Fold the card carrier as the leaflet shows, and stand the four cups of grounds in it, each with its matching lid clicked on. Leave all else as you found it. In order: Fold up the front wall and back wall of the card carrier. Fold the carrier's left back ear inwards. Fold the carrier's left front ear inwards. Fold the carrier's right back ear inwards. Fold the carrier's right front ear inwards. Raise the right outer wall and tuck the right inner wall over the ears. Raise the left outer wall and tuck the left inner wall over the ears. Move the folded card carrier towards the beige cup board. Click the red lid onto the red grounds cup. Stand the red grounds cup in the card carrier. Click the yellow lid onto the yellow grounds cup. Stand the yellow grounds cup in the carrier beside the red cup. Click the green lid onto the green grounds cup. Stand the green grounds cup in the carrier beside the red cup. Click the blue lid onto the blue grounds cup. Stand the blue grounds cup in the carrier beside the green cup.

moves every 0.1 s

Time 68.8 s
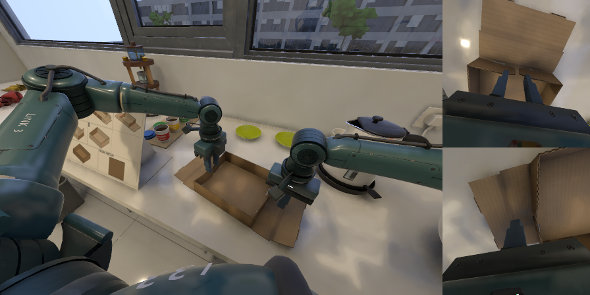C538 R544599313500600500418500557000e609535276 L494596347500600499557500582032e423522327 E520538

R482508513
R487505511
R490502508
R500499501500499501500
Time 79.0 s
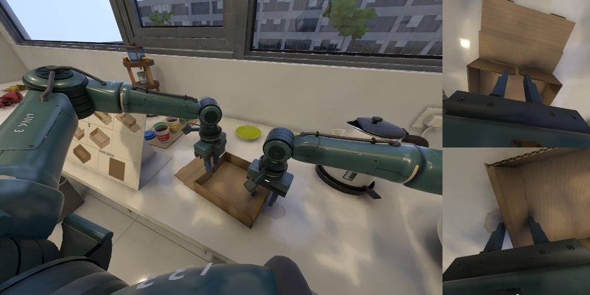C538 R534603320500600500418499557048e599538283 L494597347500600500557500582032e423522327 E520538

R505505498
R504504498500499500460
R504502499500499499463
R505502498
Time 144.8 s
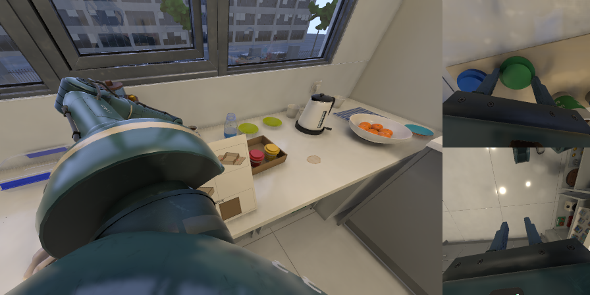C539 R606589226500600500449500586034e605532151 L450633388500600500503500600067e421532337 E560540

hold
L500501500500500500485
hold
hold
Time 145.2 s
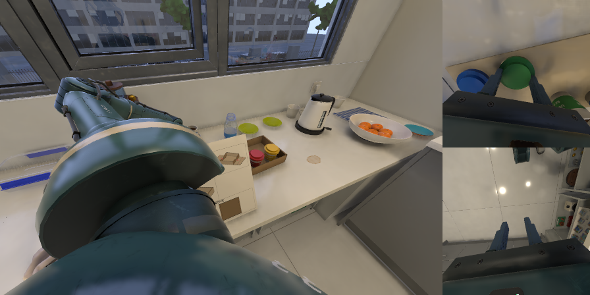C539 R606589226500600500449500586034e605532151 L450633388500600500503500600057e421532337 E560540

hold
L499499500
L499490500500500500494
L500478499
L500468499e489496487
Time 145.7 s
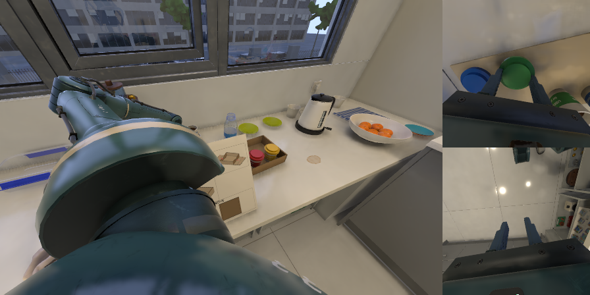C540 R606589226500600500449500586034e605532151 L450629388500600500503500600056e419530334 E560540

L500462500
L501461503500502500500
L503464506499506500500
L507475511499511500500
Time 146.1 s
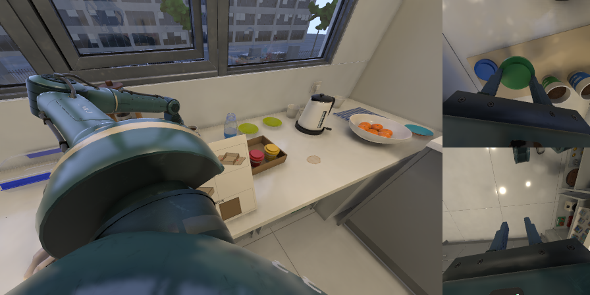C539 R606590226500600500449500586034e605532151 L451612390500600500507500600056e416528329 E560540

L509488517500515500500
L511496520501517500500
L511501520501516500500
L511502520500517500500
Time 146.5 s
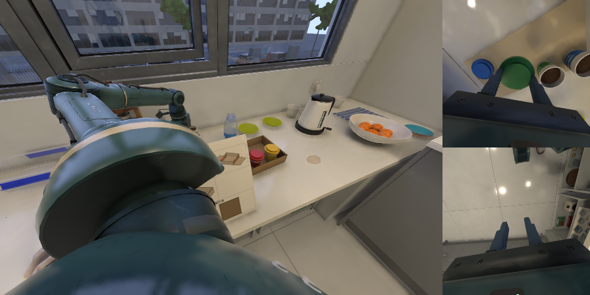C540 R606590226500600500449500586034e605532151 L455609398500600500531500595056e420530335 E560540

L511502519500517500500
L510502517501515500500
L508502515501513500500
L504501509500507500500
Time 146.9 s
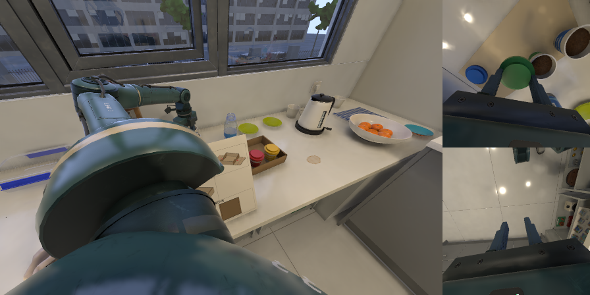C540 R606590226500600500449500586034e605532151 L459610405500600500553500585056e426533341 E560540

hold
hold
L500500499
hold
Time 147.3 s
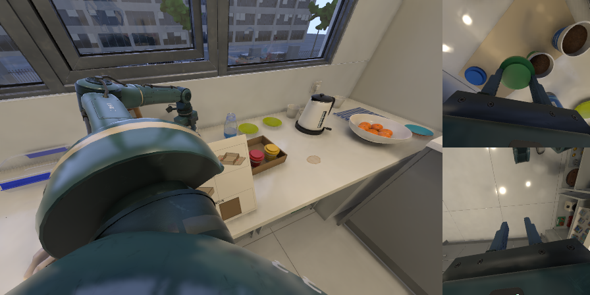C540 R606590226500600500449500586034e605532151 L460610406500600500554500584056e427533342 E560540

hold
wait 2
L503502510
L506503520
L508505526
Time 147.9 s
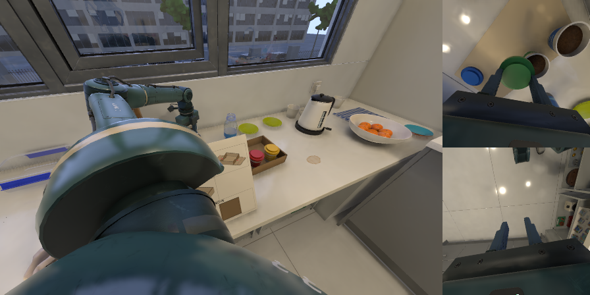C539 R606590226500600500449500586034e605532151 L461611410500600499554501584056e430534345 E560540

L508506528501500500500
L506507520
L503509511
L501510505
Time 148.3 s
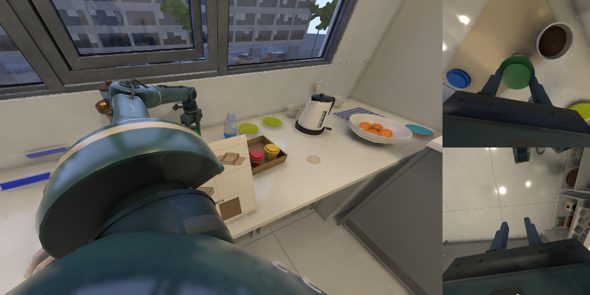C540 R606590226500600500449500586034e605532151 L463614419500600500554500584056e439538351 E560540

L501510501
L500509500
L499511499
L499514498
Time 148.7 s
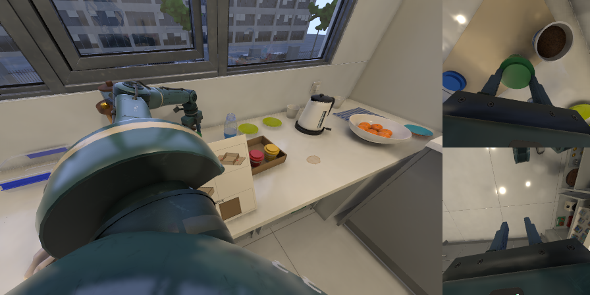C539 R606590227500600500449500586034e605532152 L464617421501600503554497584056e440538352 E560540

L499517497
L500513498
hold
hold
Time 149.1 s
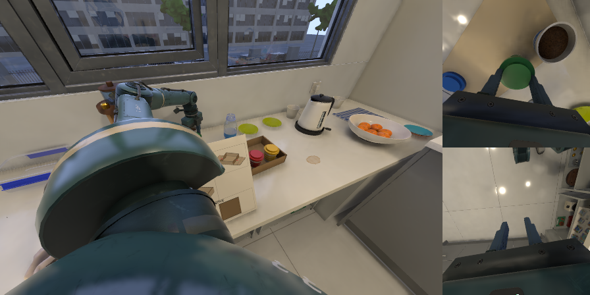C539 R606590227500600500449500586034e605532152 L463618421500600501553499584056e441539353 E560540

L500504498
L500495498
L500482498
L500468499
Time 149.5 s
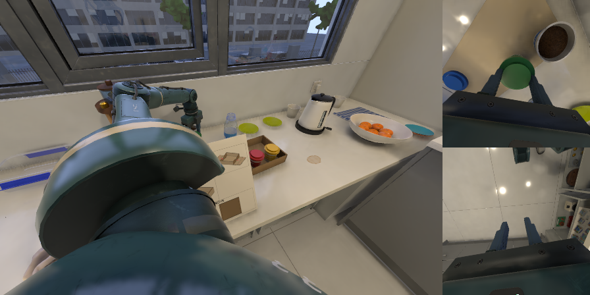C540 R606589226500600500449500586034e605532151 L464615419500600500554500584056e439538351 E560540

L500459499
L502455498
L510458492500499500500
L521465484500498500500
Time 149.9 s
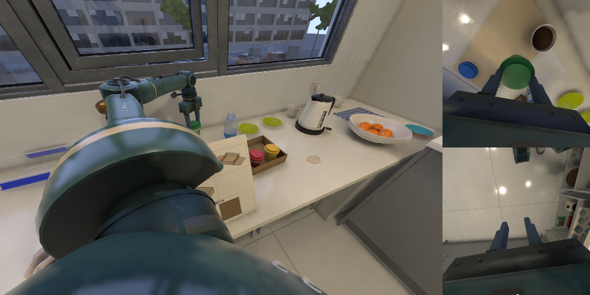C540 R606589226500600500449500586034e605532151 L466596418500600500553500585056e435536349 E560540

L532480478500496500500
L540494473499495500500
L542501471499495500500
L543502470500495500500
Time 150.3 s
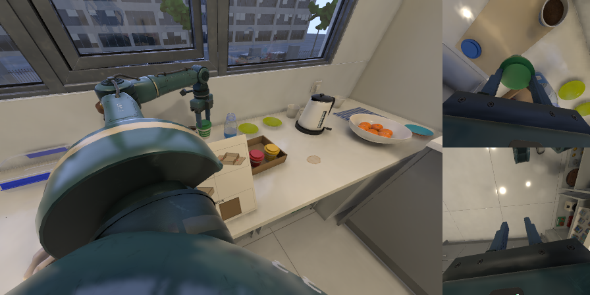C540 R606589226500600500449500586034e605532151 L482591407500600500547500588056e434535348 E560540

L543502470500495500500
L543502471499495500500
L543502473499495500500
L545502477500495500500
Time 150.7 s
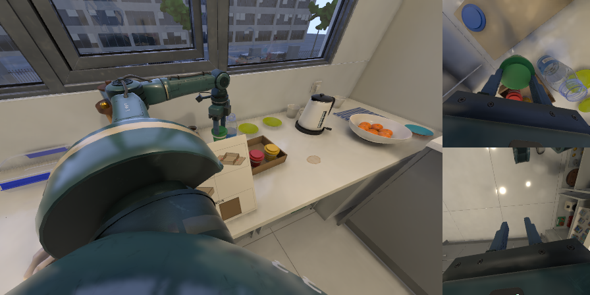C540 R606589226500600500449500586034e605532151 L502592394499600500540500592056e440536351 E560540

L546502492500493500500
Re499500500 L547503508500492500500e541506517
L546503521500492500500e548505517
L542501527500492499500e549504513
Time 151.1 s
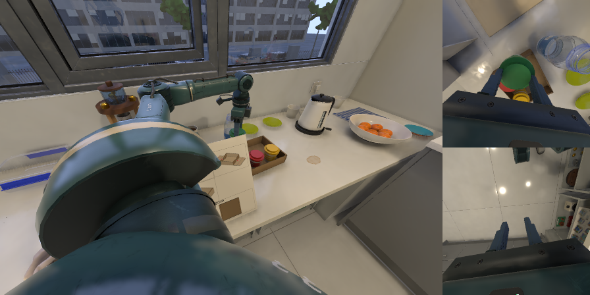C540 R606590226500600500449500586034e605533151 L522594396499600500530500596056e457539359 E560540

L533502523500494499500
L524501517501496499500
L512500510501497500500
hold
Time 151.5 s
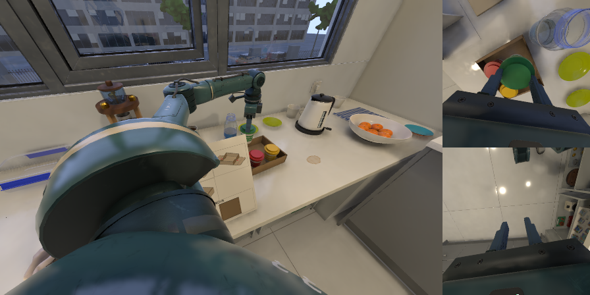C540 R606590226500600500449500586034e605533151 L533595404499600500522500597056e471541361 E560540

hold
hold
hold
L500509500500496500500
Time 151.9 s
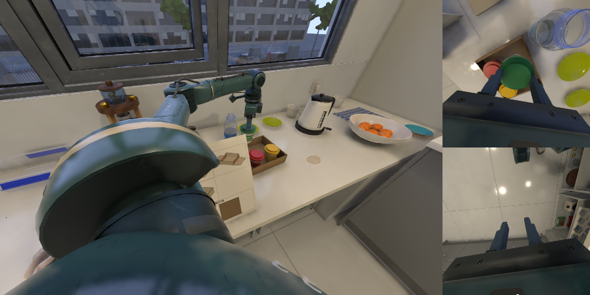C540 R606590226500600500449500586034e605533151 L533595404499600500522500598056e471541361 E560540

L500519500500491500500
L500526500500488500500
L500530500500486500500
L500532500500490500500
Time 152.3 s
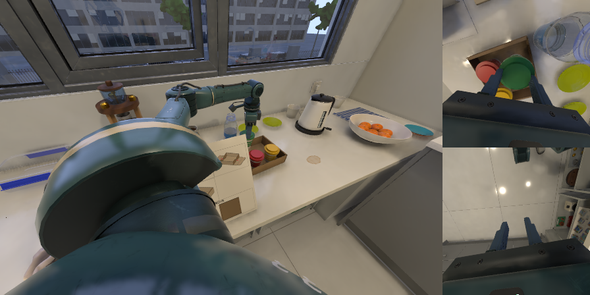C540 R606590226500600500449500586034e605533151 L533604404499600500508500600056e472544361 E560540

L500531500500495499500
L500526500
L500520500
L501514500500500500500
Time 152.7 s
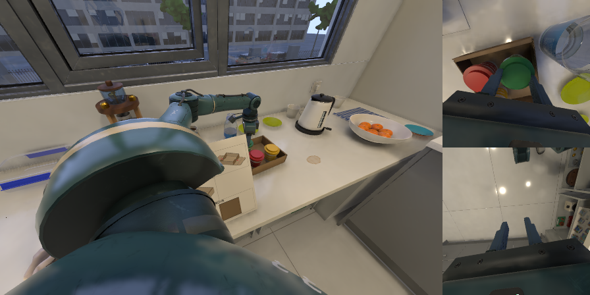C540 R606590226500600500449500586034e605533151 L533618404500600500500500600056e473548361 E560540

L500510500
L500505500
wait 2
L500500500
hold
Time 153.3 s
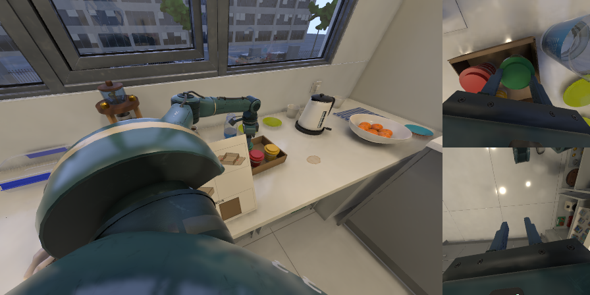C540 R606590226500600500449500586034e605533151 L533620404500600500500500600056e473549361 E560540

hold
hold
L500500500500500500512
hold
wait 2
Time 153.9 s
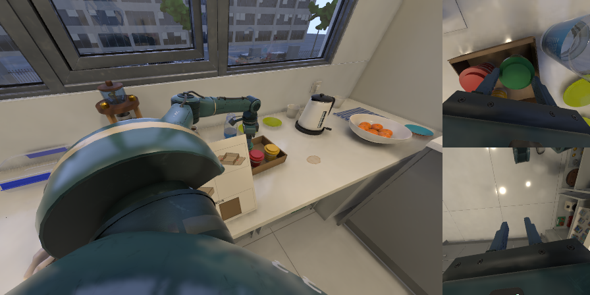C540 R606590226500600500449500586034e605533151 L533620404500600500500500600068e473549361 E560540

hold
L500492500
L499482499
L493472495500501499500
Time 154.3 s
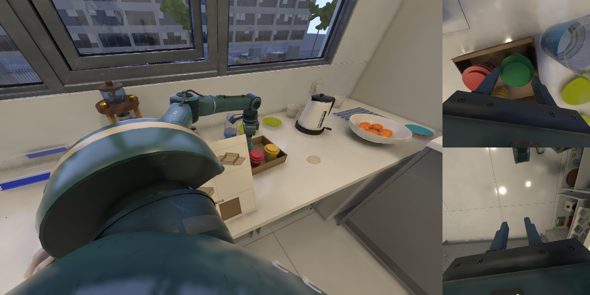C540 R606590226500600500449500586034e605533151 L533616403500600500500500600068e472547361 E560540

L485468489500503497500
L473478481499505495500
L465492475499507493500
L461500473499507492500
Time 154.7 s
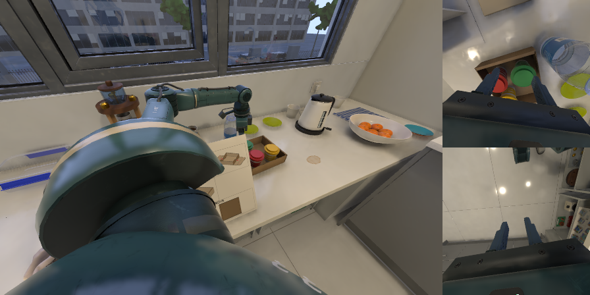C540 R606590226500600500449500586034e605533151 L522607396507600500507500600068e454542358 E560540

L460503473498507492500
L459505476498507492500
L457506479498507493500
L455507482498506494500e463484473
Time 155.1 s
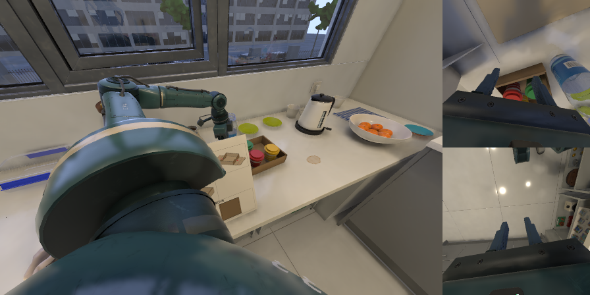C540 R606590226500600500449500586034e605533151 L504608385519598497518500598068e433533347 E560540

L455508484498505494500
L456508485498505494500
L455508485498506494500
L455508485498506494500
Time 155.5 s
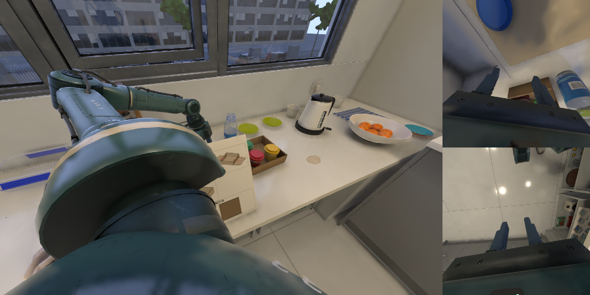C540 R606590226500600500449500586034e605533151 L483611378527596492526500597068e419527334 E560540

L456508486498505494500
L455508486498505494500e480502472
L456507486498506494500
L463506488499505495500
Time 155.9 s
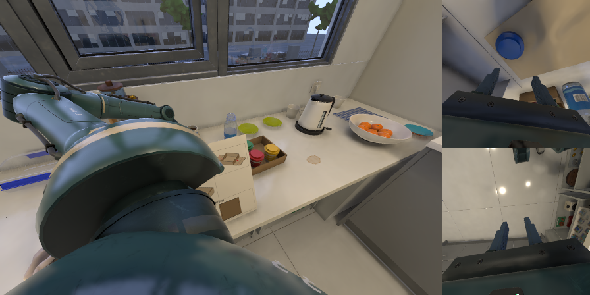C540 R606590226500600500449500586034e605533151 L466614372534593488533500595068e411527322 E560540

L473505491499504497500
L485503494
L495501498
L499500500500500500500
